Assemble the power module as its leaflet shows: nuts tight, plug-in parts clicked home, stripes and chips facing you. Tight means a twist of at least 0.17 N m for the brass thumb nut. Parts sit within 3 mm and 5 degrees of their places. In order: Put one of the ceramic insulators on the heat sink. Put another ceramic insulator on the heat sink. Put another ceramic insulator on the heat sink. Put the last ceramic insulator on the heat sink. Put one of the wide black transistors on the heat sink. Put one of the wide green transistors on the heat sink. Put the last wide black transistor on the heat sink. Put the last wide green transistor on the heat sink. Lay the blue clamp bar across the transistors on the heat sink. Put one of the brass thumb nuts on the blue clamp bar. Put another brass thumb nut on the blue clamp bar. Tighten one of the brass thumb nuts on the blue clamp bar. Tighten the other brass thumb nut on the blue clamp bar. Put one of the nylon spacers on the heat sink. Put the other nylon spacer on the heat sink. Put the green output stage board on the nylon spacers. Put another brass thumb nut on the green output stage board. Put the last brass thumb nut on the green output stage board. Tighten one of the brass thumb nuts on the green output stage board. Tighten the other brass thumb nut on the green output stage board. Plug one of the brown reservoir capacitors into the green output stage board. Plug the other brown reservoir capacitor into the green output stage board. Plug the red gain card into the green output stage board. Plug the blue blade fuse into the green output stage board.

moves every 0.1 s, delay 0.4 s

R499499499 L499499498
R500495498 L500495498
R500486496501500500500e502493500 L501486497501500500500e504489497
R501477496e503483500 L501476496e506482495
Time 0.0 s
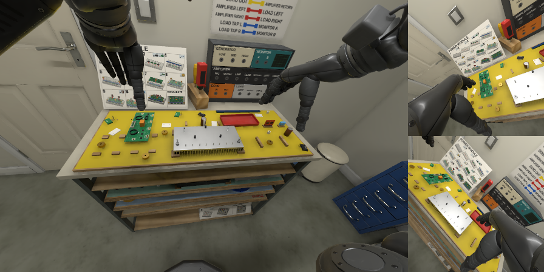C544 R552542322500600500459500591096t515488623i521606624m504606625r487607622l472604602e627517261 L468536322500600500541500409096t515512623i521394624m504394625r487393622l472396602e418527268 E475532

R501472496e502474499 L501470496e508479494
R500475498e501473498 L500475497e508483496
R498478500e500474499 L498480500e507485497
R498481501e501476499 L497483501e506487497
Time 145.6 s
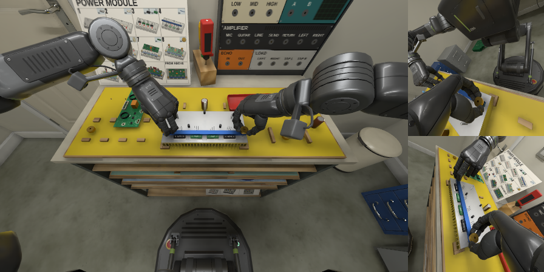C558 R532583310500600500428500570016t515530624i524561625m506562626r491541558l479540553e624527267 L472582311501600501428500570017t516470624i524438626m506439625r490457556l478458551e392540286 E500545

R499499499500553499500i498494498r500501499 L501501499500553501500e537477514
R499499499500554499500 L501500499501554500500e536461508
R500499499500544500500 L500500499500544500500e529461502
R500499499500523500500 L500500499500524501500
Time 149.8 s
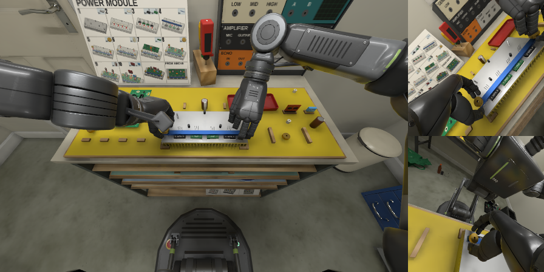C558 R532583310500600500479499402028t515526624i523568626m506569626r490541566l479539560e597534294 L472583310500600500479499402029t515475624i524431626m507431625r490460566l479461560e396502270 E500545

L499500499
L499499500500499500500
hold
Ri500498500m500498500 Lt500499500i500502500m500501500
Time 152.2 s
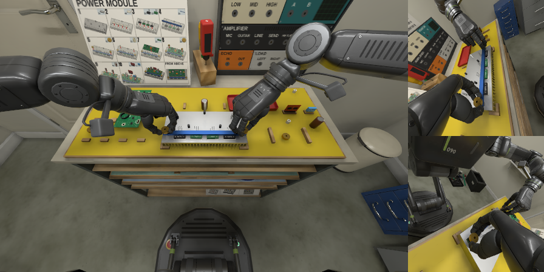C558 R532583310500600499408500460017t514530624i524561625m506563625r490541558l479539553e614523278 L472583310500600501409500460017t516470624i524439625m506437626r490460558l479460553e380526267 E500545

R500498498501535500500 L500499500499535500500t499489497r500498499l500499499
R500499499501528500500e476456486 L500499500500529500500
R500499498500525499500e475462490 L500499500500526500500
R500499498500525499500e480475495 L500499500500525501500
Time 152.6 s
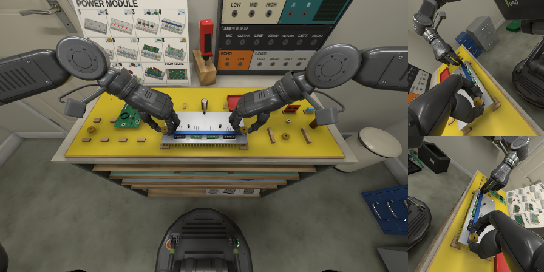C558 R532583310500600500402500521017t515530624i524561625m506563625r490542556l479541551e619515267 L471583310500600501402500520017t516470624i524439626m506437626r490459557l478459552e383538276 E500545

R500499498500526499500e491491501 L501499500500526501500
R500499498500530499500e498505509 L501498500500529501500
R499499499500533499500e501514517 L501499500499533501500e526496519
R499499499500535499500e497517524 L501499500499535501500
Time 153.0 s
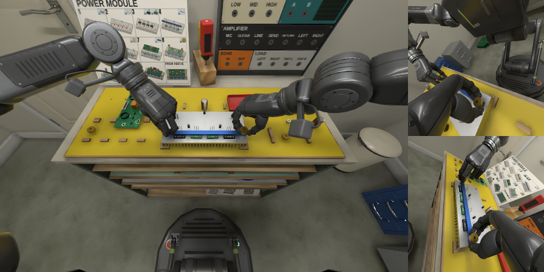C558 R532583310499600500421499561017t515531624i524562625m506563626r490542556l478542551e611499261 L471583310501600501421500561017t515470624i524439626m506437626r490457556l478458551e391541285 E500545

R500499500500543499500e486517535 L501498500500543501500e534495519
R499499500500553499500e466504540 L502499500500552500500e539486518
R499499500501557499500 L502499500500557500500e541465513
R499499499501556499500 L502498499500556501500e541451506
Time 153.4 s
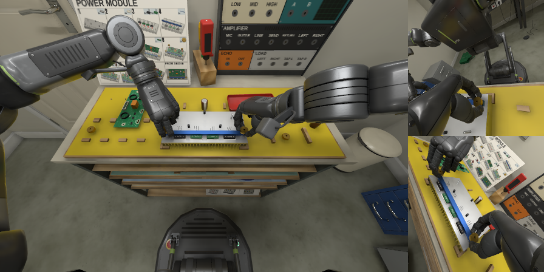C558 R532583310500600500452500588017t514531624i524562625m506564626r490542556l478542551e610499263 L471583310501600500452500588017t515470624i524439626m506437626r490457556l478458551e400540291 E500545

R499498499501537499500 L501498499500537501500e527465501
R499498499500516498500 L501498499500516501500
hold
hold
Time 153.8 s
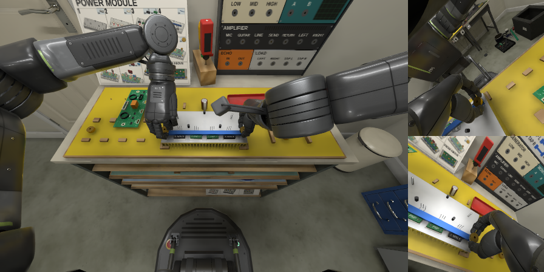C558 R531583310499600499521501598017t515531624i524562625m506563625r490542556l478542551e598500277 L471583311501600500521500598017t516469624i524439626m506437626r490457556l478458551e414533298 E500545

R500499499500500500500
Rt502507498i499496499m500495498 Lt499493498i499504499m500504498
R500498499500499500500t501502500i500499500m500499500 Lt500498500i500501500m500501500
R500498499500498500500t500499500i500501500m500501500 L501499499500498500500t500501500i500499500m500499500
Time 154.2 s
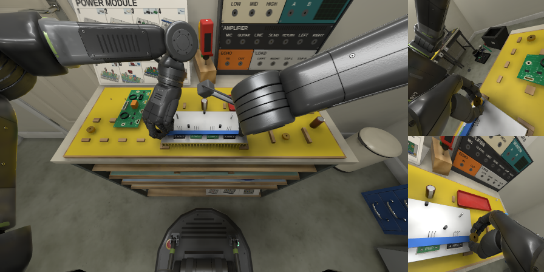C558 R531583310500600500552500586017t515531624i524562625m506564626r490542556l478542551e587497281 L471583311501600499551500586017t515469624i524439626m506437626r490457556l478458551e420524298 E500545

R500499499500497500500t500499500i500502500m500501500 L501499499500497500500t500501500i500499500m500499500
R500499499500491500500t500498500i500502500m500502500 L501499499500491500500t500502500i500498500m500498500
R500499499500471500500t500498500i500503500m500503500 L500499498501471500500t500503500i500498500m500498500e487499495
R500499499500453500500t500496500i500505500m500504500r500499502l500499501 L500499498501453500500t500504500i500494500m500496500r500501502l500501501
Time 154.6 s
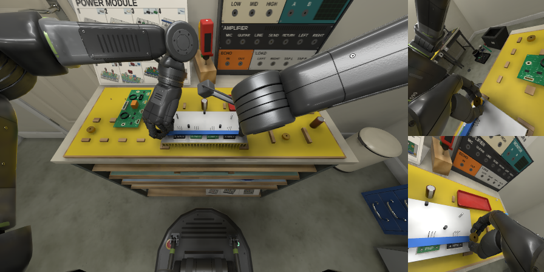C558 R531583310500600500551500586018t515530624i524562626m507564626r490542556l478542551e588498281 L472583311501600499551500586018t515470624i524438626m506436626r490457556l478458551e420524298 E500545

R501499498500446500500r501497503l501497503e557525474 L499498499500446500500i499495499m500497499r500504504l501503503e469500487
R501499498501447500500m500501500r500499506l501498505 L499499499499447500500r500501505l500501504
R501499499501453500500r500499504 L499499499500453500500r500501503l501502504e468499482
R501499499500458500500r500500503l500500502 L499499499500458499500t499500500r500499505l501501506
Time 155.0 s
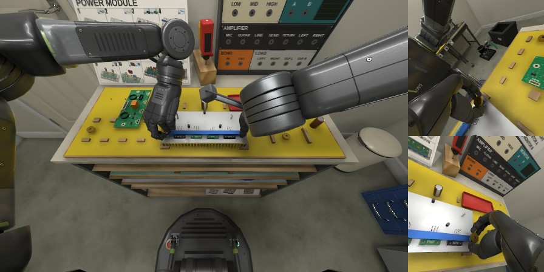C558 R531583310500600500533500594022t515528625i524565626m507567626r490542556l478542551e594499279 L472583310501600500533500594022t516472624i525436626m507434626r490457556l478458551e418524297 E500545

R500499500500461501500r500500502l500500502e521519486 L499498499500461499500l501501504e472497479
R500499500500463501500r500500502e517522493 L499499498500463499500
R500499500501463501500r500500502e514532501 L499499498500464500500r500500502l500500501
R500499500500463501500r500500502l500500502e512541508 L499499499500464500500i500501500l500500501
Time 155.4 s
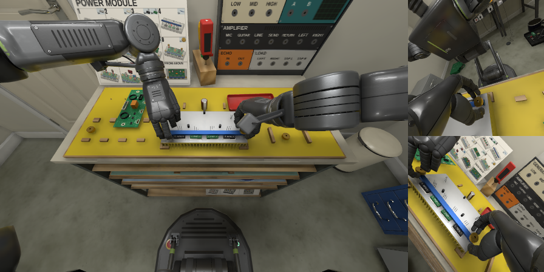C558 R531583310501600500461500592029t515525625i524569626m507569626r490540561l479539555e614510269 L472583310500600500460500592029t516475624i524431625m507431625r490459560l478460555e404524291 E500545

R501499500500461500500r500500502 L500499499500461500500r500501501
R501499499500458500500r500500502e499545520 L500499499501458499500r500501501e481487472
R500499499501456500500l501500501e492542525 L499499498501457499500
R501500499500457500500 L500498498500458500500
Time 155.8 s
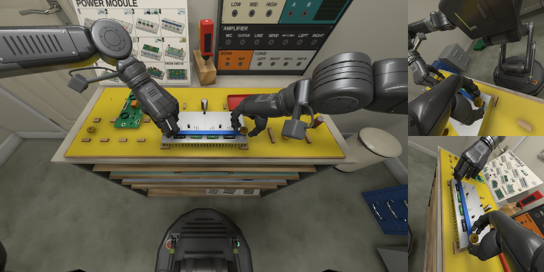C558 R531583310500600500418500558029t515525625i524569626m507569626r490540564l478539557e622520266 L472583310500600500418500557029t515475624i524431625m507431625r490459565l479461559e393522282 E500545

R500499500500457500500 L501498499500458500500e505464477
R500499499500462500500 L501498499500462500500
R500499499500468500500 L500498498500468499500
R500499499500474500500 L500499498500474500500e520468490
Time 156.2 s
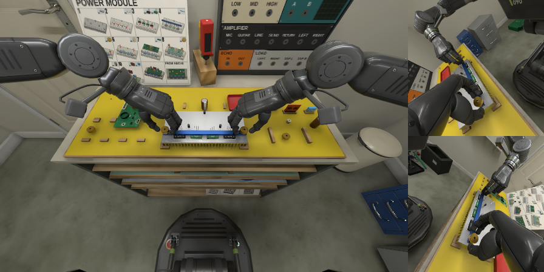C558 R532583310500600500401500511029t515525625i524569626m507569626r490540566l478539559e622537273 L472583310500600501400500509029t515475624i524432625m507431625r490460566l479461559e386517270 E500545

R500500500500476500500 L501499499500477500500e513482496
R500500500500477500500 L501499499500477500500e508492500
R499500500500474500500 L500500499500474500500e502502505
R499499499501469499500e477496517 L500499500501468500500e498512513
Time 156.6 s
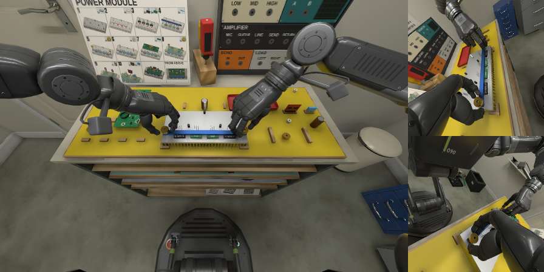C558 R532582310500600500413500450029t515525625i524569626m507569626r490540566l479539559e614541282 L472583310500600500414500449029t515475624i524432625m507431625r490460566l479461559e391500261 E500545

R499499499501466499500e474492517 L500498501501464500500e499517521
R500499499500461499500 L501498500500460500500e506518529
R500499500500453500500e466492519 L501499500500452500500e522514538
R499499500500446500500e462473515 L501499500500446500500
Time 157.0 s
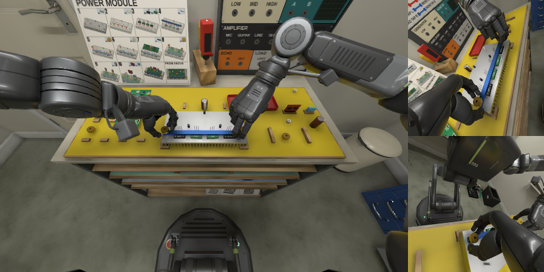C558 R532583310499600499437499422029t515525625i524569626m507569626r490540566l479539559e607542289 L472583310499600500436499423029t515475624i524432625m507431625r490460566l479461559e394496261 E500545

R499498500501443500500e461454508 L502499499500443500500
R500498498501451499500e467453501 L502498498500451501500
R501498498500473499500 L501499498500472501500e530495513
Re492491500 L500500499
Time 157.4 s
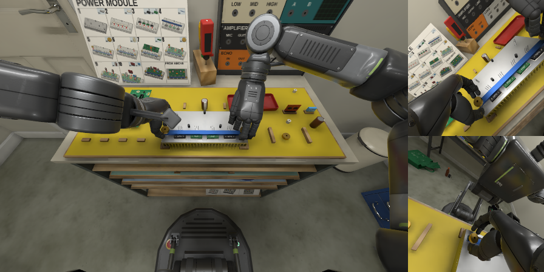C558 R532583310500600500490500400029t515525625i524569626m507569626r490540566l479539559e595539296 L472583310500600500490500401029t515475624i524432625m507431625r490460566l479461559e398503272 E500545

R499500500500499500500
L500499499500499500500
hold
hold
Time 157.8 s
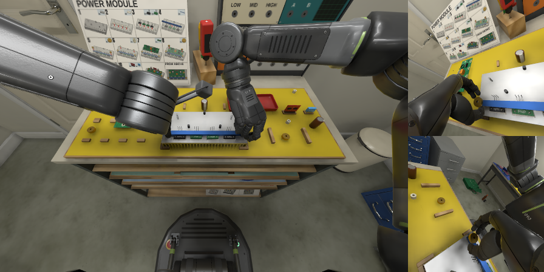C558 R532583310500600500552500415029t515525625i524569626m507569626r490540566l479539559e582524298 L472583311500600501552501415029t515475624i524432625m507431625r490460566l479461559e416498282 E500545

R501499499500501500500t500505500i500494500m500494500 L500499499500502500500t500496500i500503500m500504500
R501499499500502500500t500506500 Lt500495500m500505500
R500499499500503500500t500506500i500494500m500493500 L500499500500502500500t500495500i500504500
R500499499500506500500t500500499i499493499m500493499 L500499499500506500500t500496500i500504500
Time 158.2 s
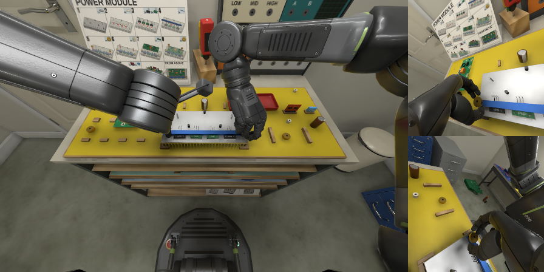C558 R531583310500600500553500415029t515525625i524569626m507569626r490540566l479539559e582522298 L472583310500600500554500416029t515475624i524432625m507431625r490460566l479461559e417498281 E500545

R500499499500525500500i499493500m500498499 L500499499500525500500t500499500m500499500
R500500499500545500500t501506498i499498499m500497498e523502492 L500499499500545500500t500501500i500504500e452516483
R500499500500555501500t501512498i499498499m499495498r500500498l500500498 L499500498500555500500i500504500
R500499500501555501500t501515497i499497498m499493497r500500497e535499482 L498499498500555500500t500498500i500499500m500501500e443528472
